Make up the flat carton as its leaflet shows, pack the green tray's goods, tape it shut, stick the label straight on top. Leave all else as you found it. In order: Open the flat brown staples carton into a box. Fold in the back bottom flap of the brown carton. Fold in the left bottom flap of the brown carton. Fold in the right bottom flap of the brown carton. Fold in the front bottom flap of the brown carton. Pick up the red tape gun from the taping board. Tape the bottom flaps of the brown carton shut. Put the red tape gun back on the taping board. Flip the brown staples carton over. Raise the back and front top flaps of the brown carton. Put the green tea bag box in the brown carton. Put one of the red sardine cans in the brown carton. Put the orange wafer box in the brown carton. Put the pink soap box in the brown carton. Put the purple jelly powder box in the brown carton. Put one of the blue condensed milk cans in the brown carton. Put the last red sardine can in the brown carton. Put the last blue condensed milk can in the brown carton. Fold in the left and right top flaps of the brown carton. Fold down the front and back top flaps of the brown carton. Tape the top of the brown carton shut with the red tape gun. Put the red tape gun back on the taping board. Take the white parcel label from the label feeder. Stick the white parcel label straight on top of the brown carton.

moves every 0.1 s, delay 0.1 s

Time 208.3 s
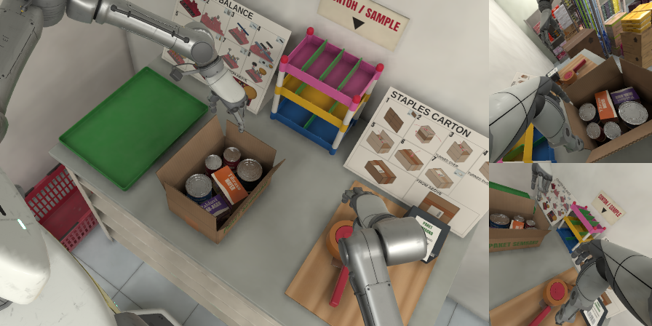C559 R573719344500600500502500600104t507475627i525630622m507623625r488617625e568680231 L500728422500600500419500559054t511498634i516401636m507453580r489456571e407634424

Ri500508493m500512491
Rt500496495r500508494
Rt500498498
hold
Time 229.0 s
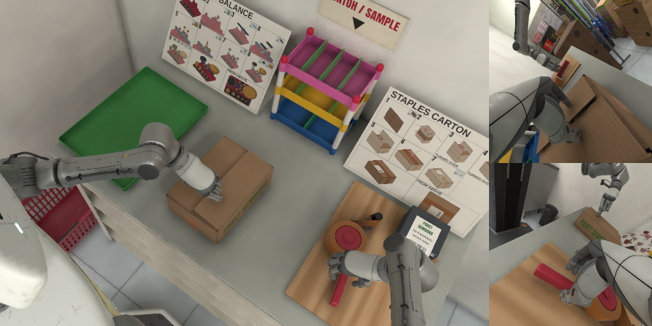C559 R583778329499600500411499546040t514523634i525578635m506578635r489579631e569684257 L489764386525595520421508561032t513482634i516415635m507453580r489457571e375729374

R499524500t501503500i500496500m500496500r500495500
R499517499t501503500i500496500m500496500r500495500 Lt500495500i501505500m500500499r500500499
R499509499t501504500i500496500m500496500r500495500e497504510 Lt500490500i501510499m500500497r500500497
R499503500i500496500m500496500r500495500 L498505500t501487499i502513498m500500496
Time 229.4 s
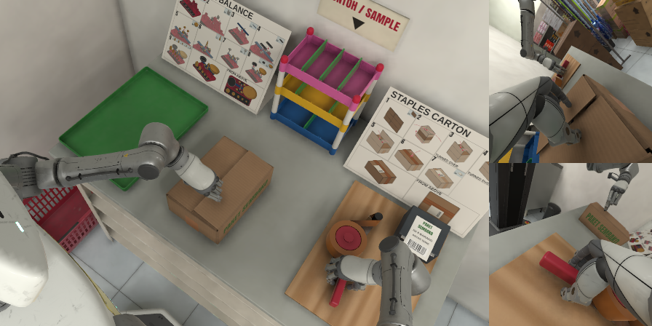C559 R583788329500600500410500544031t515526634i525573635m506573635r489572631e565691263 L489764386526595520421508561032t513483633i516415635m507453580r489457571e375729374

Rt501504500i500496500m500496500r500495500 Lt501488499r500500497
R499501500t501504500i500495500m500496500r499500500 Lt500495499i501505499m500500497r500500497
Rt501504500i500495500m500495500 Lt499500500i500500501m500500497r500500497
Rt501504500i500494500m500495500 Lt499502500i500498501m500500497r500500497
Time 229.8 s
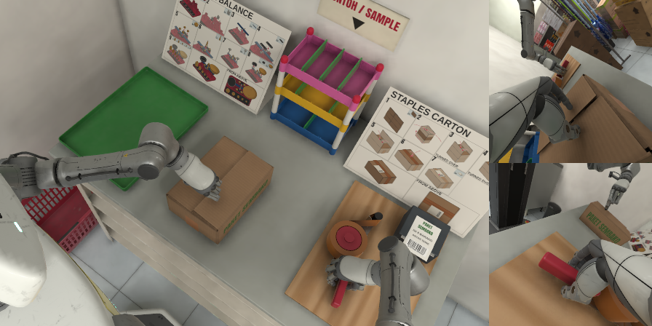C559 R583789330500600500410500544023t515529634i525569636m506568635r489568631e565690264 L489764386526595520421508561020t514475633i517424634m507453576r489457567e375729374

Rt500499500i500494500m500495500r500501500 Lt499503501i500496501m500499498r500499498
Rt500499500i500493500m500501500 Lt499504501m500499500r500499500
Ri500492499 Li499495501m500500502r500499502
Ri499491499 Lt499505500m500500503r500500503
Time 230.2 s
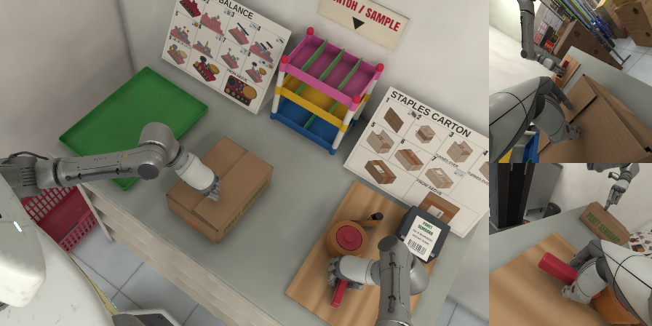C559 R583788330500600500410500544020t515528634i526565637m506565636r488570631e565690264 L489764386526594520422508561021t514475633i517422635m507452573r489456565e375729374

Rt500503500i499495499m500499500r500499500 Li500496500m500500503
Rt501515496i498491496m500495498r500498499 Lr500501502
Rt503527491i497485493m500492497r500496499 Lt499505501m500500502r500500502
Rt504535486i496479490m500490495r500495499 Lr500500502
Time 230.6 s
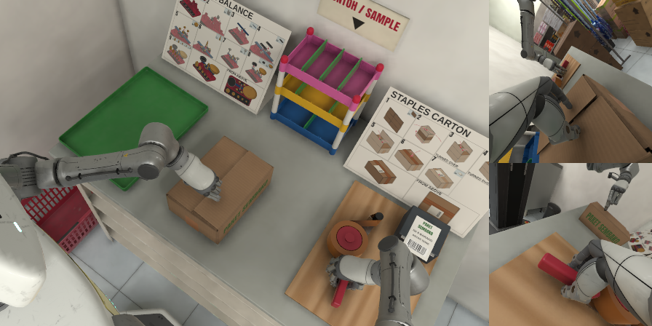C559 R583788330499600500410499544018t515530634i525563637m506565635r488569631e565690264 L489765386526594520422508561023t514476633i516420635m507453576r489456568e375729374

Rt503532487 Li500497501m500500502
Rt502528491i498486495m500495498
Rt504536488i502510502m500506503r500503501
Rt510556479i506550498m500543507r499525504
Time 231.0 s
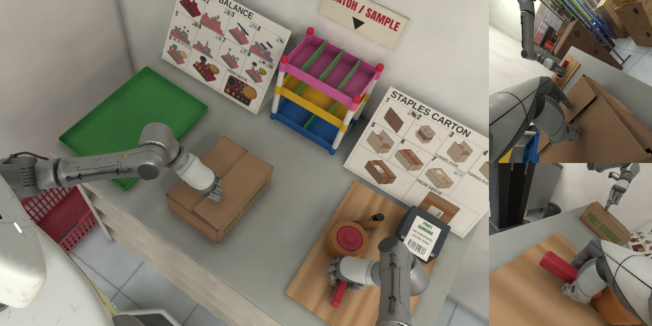C559 R583789329500600500410500544014t516533634i523563636m507564635r488566631e565690264 L489764386526594520422508561024t514476633i516419635m507453578r489456569e375729374

Rt512563474i506575483m501572496r497555498
Rt512556469i505570471m500581481r494574478
Rt509537473i501540472m498571470r494554477
Rt506524479r496526482
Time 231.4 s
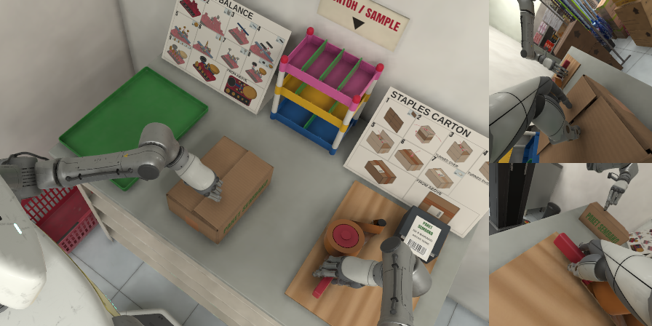C559 R583789329499600500410499544039t525581621i529640619m507633634r485624629e565691264 L489764386526594520422508561025t514477633i516419635m507453578r489456569e375729374

Rt503510491i498493507m498506495r499509492
Rt501505494i498454527m499480515r500498502
Rt500496498i495405512m500418521r503450521
Rt499491493i494399465m501388479r506399499
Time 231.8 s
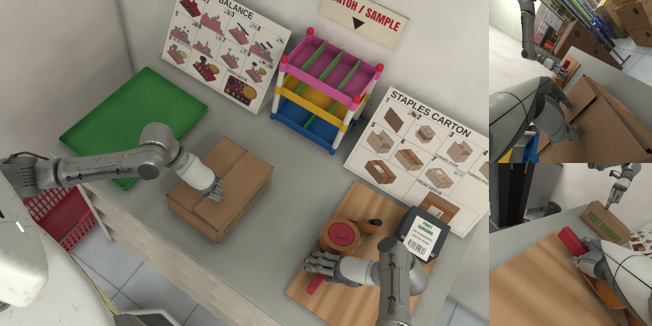C559 R583789329500600500410500544040t525583620i528630622m505648625r482648614e565690263 L489764386526595520422508561024t514477633i516419635m507453578r489456569e375729374

Rt500495489i495434446m501413440r507403454
Rt502505485r506447433
Rt502506489i499491476
Ri500499488m500501489r500501478
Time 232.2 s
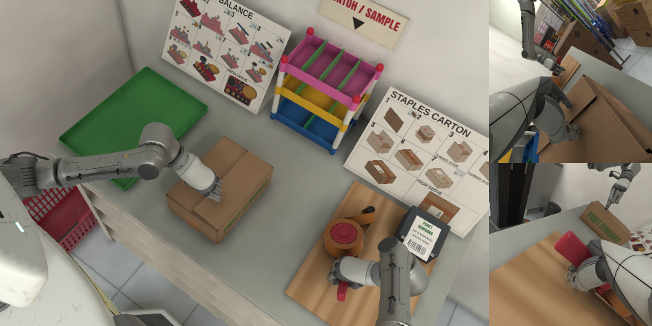C559 R583789329500600500410500544000t523567618i522546583m505541583r489540584e565691264 L489764386526595520422508561024t514477633i516419635m507453578r489456569e375729374

Rt501504495i500500488m501503489r500505481
Rt501506495i500501488m501505489r500507482
Rt502507495i500502487m501506489r500509483 Lr500500501
Rt502509494i501503486m502507488r500509481
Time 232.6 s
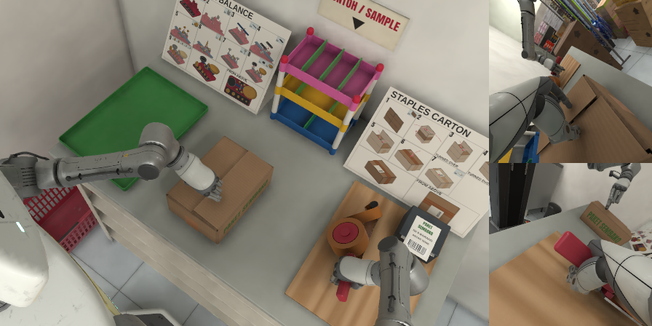C559 R583789329500600499410500544000t523565615i522542579m505537577r489535576e565691264 L489764386526595520422508561025t514477633i516419635m507453578r489456570e375729374

R499496500t502510493i501504485m502508488r500511482
R499489500i501504485m502509488r500510480
R499478501t503511492i501505484m501510488r500511481
R499464502t503512491i501505483
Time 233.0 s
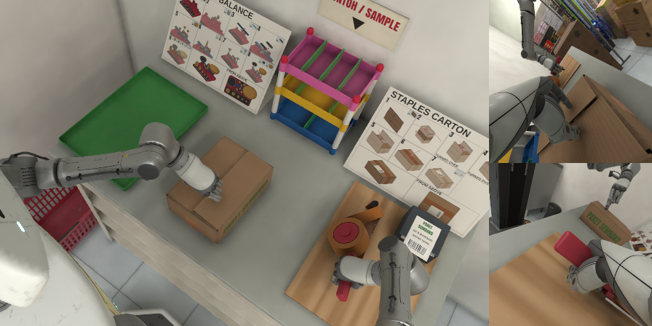C559 R583788329500600499410500544000t523565615i522542578m506537576r489535575e566690263 L489764386526595520421508561025t514477633i516419635m507453578r489456570e374729374

R497455505502502502500t503513490r500511481
R493453512503507505500t503514489i501505483m502510488e511478488
R488455520503511508500t504515489i501505482r500511480e509481495
R483458531503516511500t504515488
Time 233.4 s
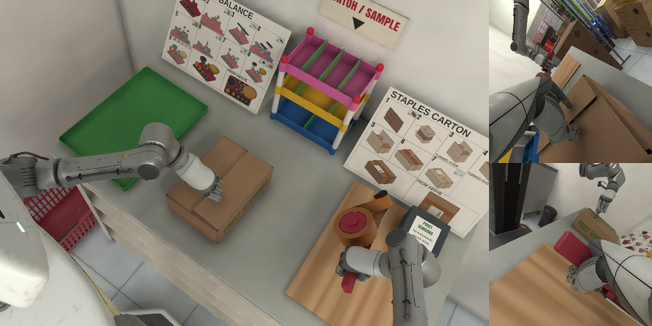C559 R582769333495600500414496550000t523565614i522542578m506537576r490534574e571679256 L489764386526595520421508561025t514477633i516419635m507453578r489456570e374729374

R479461539503520514500t504516487r501511480
R478462542503522515500t504517486i501505481r501511480
R477462544503522516500t504517486r501511479
R476462544503522515500t504518485e501497505
